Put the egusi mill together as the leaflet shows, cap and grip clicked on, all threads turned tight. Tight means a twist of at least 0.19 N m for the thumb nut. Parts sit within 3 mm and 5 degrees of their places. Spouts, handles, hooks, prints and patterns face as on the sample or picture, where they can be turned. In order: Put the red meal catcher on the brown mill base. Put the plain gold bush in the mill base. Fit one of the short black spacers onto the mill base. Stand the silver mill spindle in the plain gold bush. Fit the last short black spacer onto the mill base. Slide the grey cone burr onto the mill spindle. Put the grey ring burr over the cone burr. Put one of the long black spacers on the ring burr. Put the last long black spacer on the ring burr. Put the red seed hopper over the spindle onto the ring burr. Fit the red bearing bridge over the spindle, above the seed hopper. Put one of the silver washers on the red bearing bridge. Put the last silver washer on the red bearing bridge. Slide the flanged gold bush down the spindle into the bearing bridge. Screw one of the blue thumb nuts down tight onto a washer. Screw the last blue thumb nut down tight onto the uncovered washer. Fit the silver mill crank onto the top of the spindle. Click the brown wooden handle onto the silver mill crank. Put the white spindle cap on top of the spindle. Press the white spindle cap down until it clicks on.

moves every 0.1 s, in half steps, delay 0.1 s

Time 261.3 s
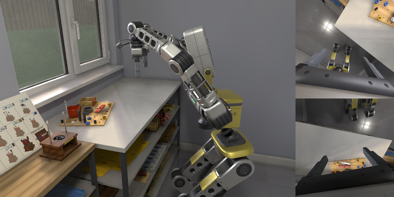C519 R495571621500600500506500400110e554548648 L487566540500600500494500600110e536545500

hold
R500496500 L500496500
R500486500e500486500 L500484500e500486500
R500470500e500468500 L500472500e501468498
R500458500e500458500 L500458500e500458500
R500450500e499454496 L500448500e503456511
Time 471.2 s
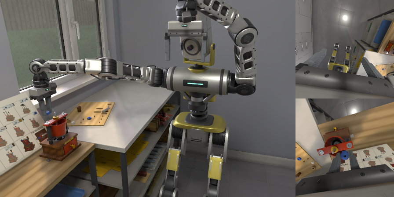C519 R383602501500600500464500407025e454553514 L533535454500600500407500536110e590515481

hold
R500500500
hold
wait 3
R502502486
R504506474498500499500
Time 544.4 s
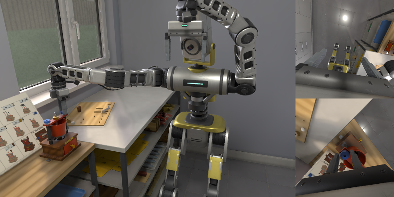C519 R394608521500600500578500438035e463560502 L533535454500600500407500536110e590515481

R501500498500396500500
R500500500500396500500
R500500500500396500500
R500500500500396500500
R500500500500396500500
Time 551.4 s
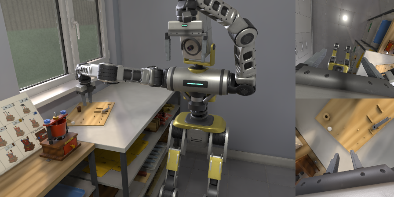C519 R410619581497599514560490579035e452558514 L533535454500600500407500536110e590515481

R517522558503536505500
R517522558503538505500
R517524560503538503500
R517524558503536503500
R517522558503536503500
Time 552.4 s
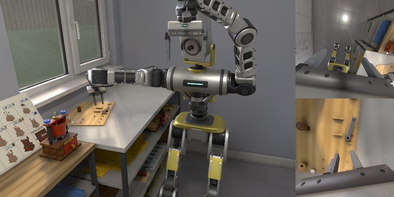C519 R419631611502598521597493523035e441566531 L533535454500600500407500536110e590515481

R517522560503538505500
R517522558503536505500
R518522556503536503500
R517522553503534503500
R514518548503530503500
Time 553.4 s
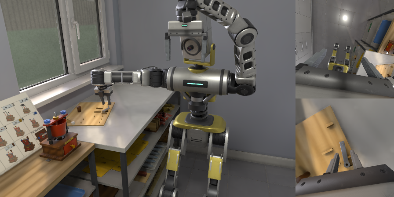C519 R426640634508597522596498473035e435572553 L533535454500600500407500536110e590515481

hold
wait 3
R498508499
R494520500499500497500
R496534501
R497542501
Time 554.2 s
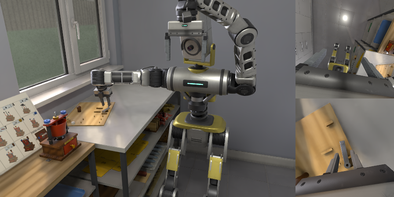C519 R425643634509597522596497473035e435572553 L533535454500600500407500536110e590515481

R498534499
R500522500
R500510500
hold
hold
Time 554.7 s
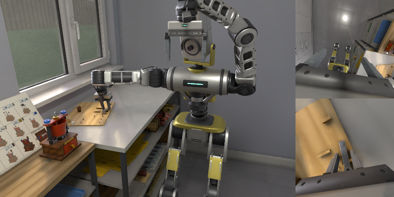C519 R425650634509597522596497473035e435574555 L533535454500600500407500536110e590515481

R500500500500500500465
hold
hold
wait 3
R500490500
R499474497
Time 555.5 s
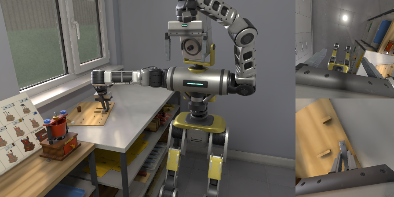C519 R425650634510597521596496473018e435574555 L533535454500600500407500536110e590515481

R498448493
R495432484
R484434457503502499500
R474446431
R466454416503502499500
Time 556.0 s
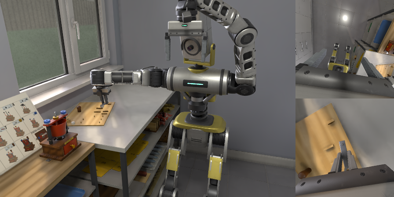C519 R422635627510597523596497473018e437571544 L533535454500600500407500536110e590515481

R467460412502504501500
R467462412502504501500
R465462411503502499500
R465464411503502499500
R465464411504502501500
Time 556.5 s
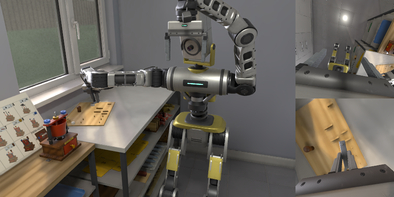C519 R414625605510596525595497470018e442569528 L533535454500600500407500536110e590515481

R465462411502502501500
R465462411503502499500
R465462411503502499500
R465462411502502501500
R465462411502502501500
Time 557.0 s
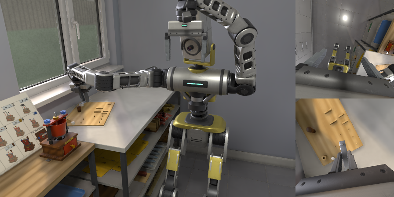C519 R404615581511595528595498468018e449568515 L533535454500600500407500536110e590515481

R465462411502502501500
R465462411502504501500
R465462411502504501500
R465462411502502501500
R466464414502502501500
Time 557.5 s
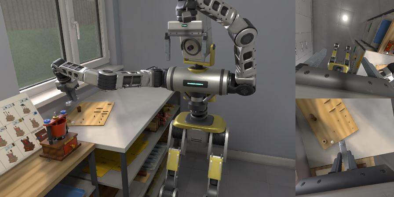C519 R395604556512595530594499466018e453565511 L533535454500600500407500536110e590515481

R468466421502502501500
R472470430502502501500
R480478450
R487488469
R493494487
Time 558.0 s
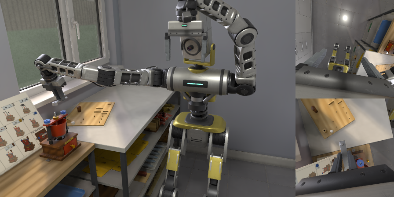C519 R387596536512594532593500464018e450560516 L533535454500600500407500536110e590515481

hold
hold
R500500500
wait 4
R501500498
hold
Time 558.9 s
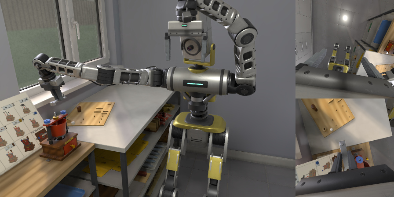C519 R386595535512594532593500464018e450560516 L533535454500600500407500536110e590515481

R500500500
hold
B504500500
B515500500
B527500500
B530500500
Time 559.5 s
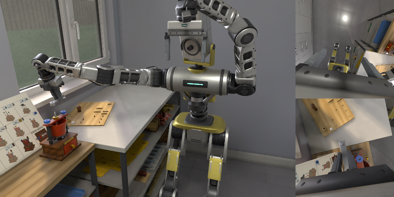C519 R385595533512594531593500464018e449560514 L532535453500600500407500536110e589515479

B521500500
hold
hold
hold
hold
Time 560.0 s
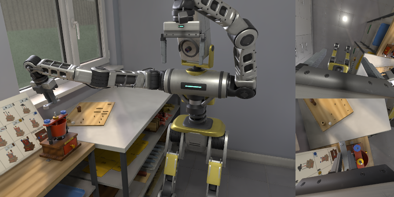C519 R382595525512594532593500464018e446560506 L529535444500600500407500536110e586515471

hold
hold
hold
hold
R499500497
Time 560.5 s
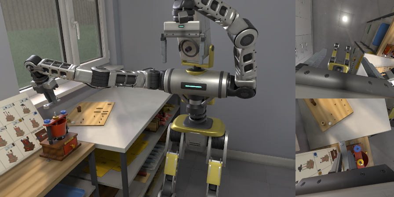C519 R382595524512594532593500464018e446560506 L529535444500600500407500536110e586515471

R499500496
hold
hold
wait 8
R508500496
R517500493
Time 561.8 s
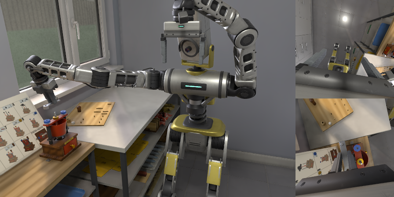C519 R382596524512594532593500464018e446560505 L529535444500600500407500536110e586515471

R531500487503498499500e528498463
R540504485e537496455
R543510484501498498500e544498455
R538514487501498498500
R521518492
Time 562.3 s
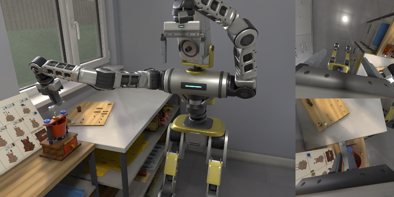C519 R390597521512594532594500465018e454560496 L529535444500600500407500536110e586515471

R507516498
R500510500
hold
hold
hold
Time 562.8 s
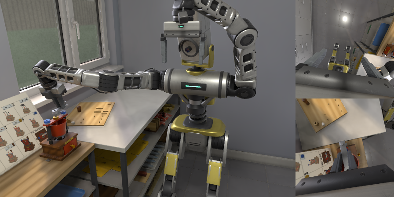C519 R393600520513594533594499466018e457562493 L529535444500600500407500536110e586515471

hold
R497502501
R497504501
R500508500
R500510500
R500508500
hold
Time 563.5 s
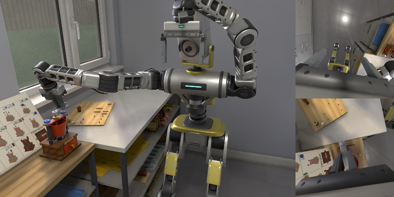C519 R393602520513594533594499466018e456563493 L529535444500600500407500536110e586515471

hold
hold
R500504500
R500508500
R500510500
R500510500
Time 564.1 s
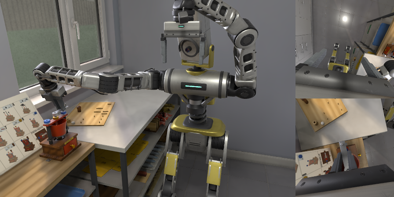C519 R393603520513594533594499466018e457564493 L529535444500600500407500536110e586515471

R500506500
R500502500
hold
hold
R500502500500500500510
hold
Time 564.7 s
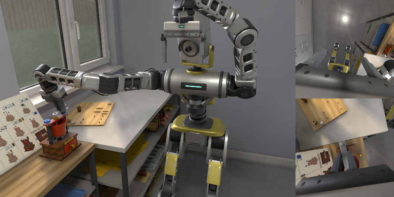C519 R393604520512594532594499466018e457564492 L529535444500600500407500536110e586515471

hold
hold
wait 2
R500488500
R499472502
R498448512500498500500
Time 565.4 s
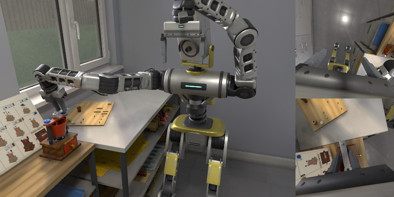C519 R393603520512594532594499466028e457563493 L529535444500600500407500536110e586515471

R498436527502494501518
R492460558502488501500
R489498589503484499500
R485526600504482499500
R485536600504480501500
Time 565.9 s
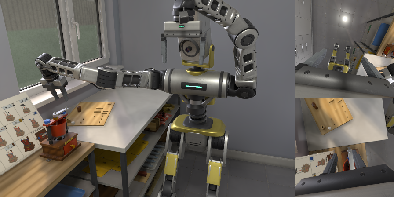C519 R391594532510593534596500473046e454559496 L529535444500600500407500536110e586515471

R488540599504480501500
R488542599504480501500
R486542598504480501500
R486540598504480499500
R488540599504482499500e474506536
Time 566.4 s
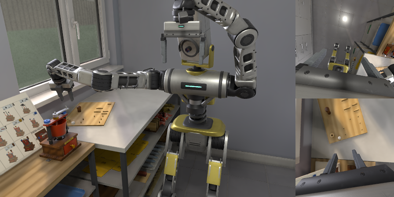C519 R388605559502592538600501492046e448563502 L529535444500600500407500536110e586515471

R488540597504482501500
R486540596504480501500
R486540598504480501500
R486540598504480501500
R486540596504480501500
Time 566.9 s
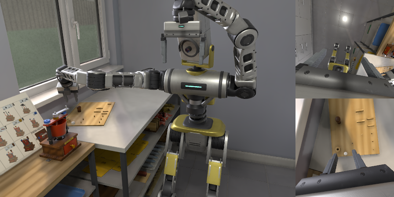C519 R384617589494591542599501512046e438566518 L529535444500600500407500536110e586515471

R486540596504482501500
R486540596504482501500
R486540598504480501500
R486540596504480501500
R487536588504482501500
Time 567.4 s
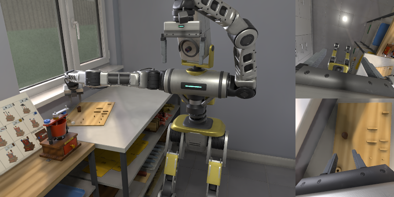C519 R380628616487589543595500530046e432569539 L529535444500600500407500536110e586515471

R489532576504484501500
R491524556502488501500
R496514534
R497504516501498503500
R499500504
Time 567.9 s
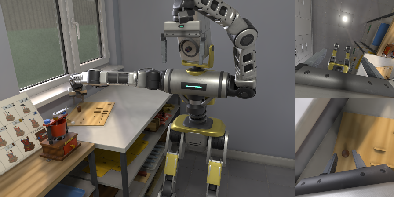C519 R378635632482588543592500540046e431572552 L529535444500600500407500536110e586515471

R501500498500498500500
hold
hold
hold
hold
R498510499
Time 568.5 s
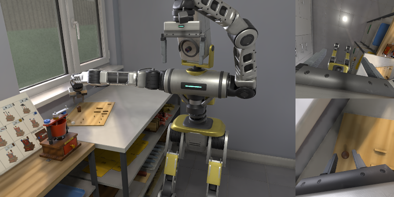C519 R378635632481588543591500541046e431572552 L529535444500600500407500536110e586515471

R496522499500502500500
R497534501
R499542502
R500536500
R500522500
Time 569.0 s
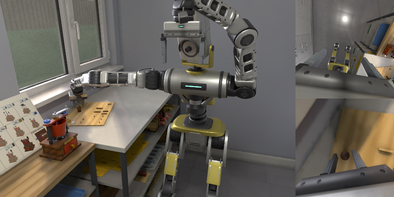C519 R377644632481588543592500540046e431574554 L529535444500600500407500536110e586515471

R500510500
hold
hold
R500500500500500500460
R500500500500500500460
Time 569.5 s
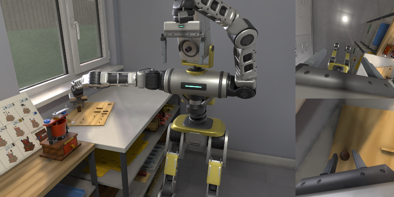C519 R377645632481588543592500540037e431575555 L529535444500600500407500536110e586515471

R500500500500500500464
hold
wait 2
R500486500
R501470498
R504446489500498500500
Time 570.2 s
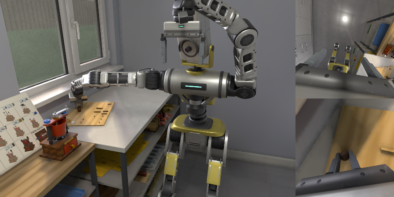C519 R377643632481588543592500540027e431574554 L529535444500600500407500536110e586515471

R505428477500494500500
R513432445500488500500
R520446416500482500500
R524454403500478500500
R525458401498478499500
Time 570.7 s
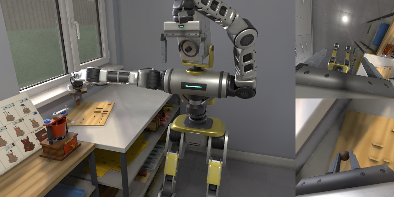C519 R380628620477588541588501548027e432565539 L529535444500600500407500536110e586515471

R526460399498478499500
R526462399498478499500
R526462397498478499500
R526460397498478499500
R526460399500478500500
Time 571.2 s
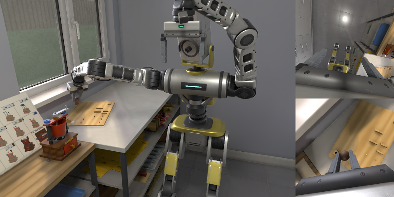C519 R387616593468588534576502565027e443552515 L529535444500600500407500536110e586515471

R526462399500478500500
R526462399498478499500
R526460399498478499500
R526460399498478499500
R526460399498478499500
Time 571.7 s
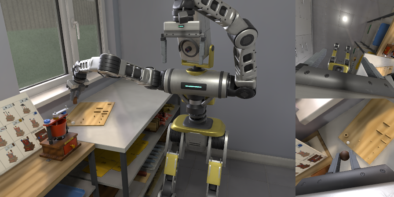C519 R394605565461588526561503579027e461545496 L529535444500600500407500536110e586515471

R526460399497478501500
R525460401497478501500
R525462407500478500500
R522466417500482500500
R515476440498488499500
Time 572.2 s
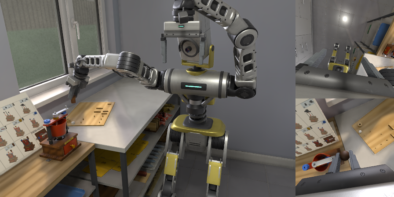C519 R401594538456588517543504590027e483542485 L529535444500600500407500536110e586515471

R508486463498492499500
R504494482
R501498496500498500500
hold
hold
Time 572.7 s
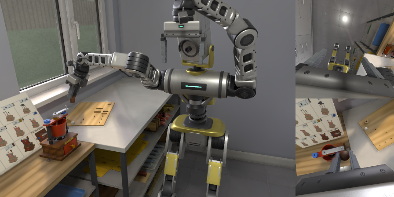C519 R404590529455588513536505593027e489542483 L529535444500600500407500536110e586515471

hold
hold
hold
R490502499
R480502498
R468504496
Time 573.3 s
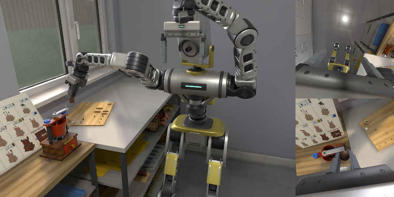C519 R402591529455588513536505593027e489542483 L529535444500600500407500536110e586515471

R459506496499500502500
R470512497
R484514497
R494508498
hold
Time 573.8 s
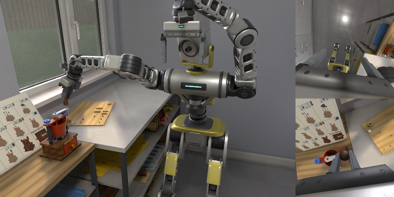C519 R395593528454588513536505593027e482544484 L529535444500600500407500536110e586515471

hold
R502502501
R500504500
R500508500
R500510500
R500508500
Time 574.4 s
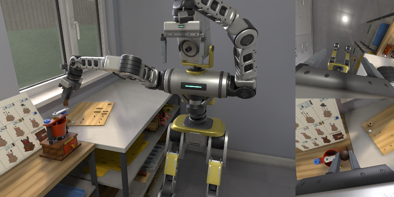C519 R395594528454588513536505593027e482545484 L529535444500600500407500536110e586515471

R500508500
hold
hold
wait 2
R500504500
R500510500499500497500
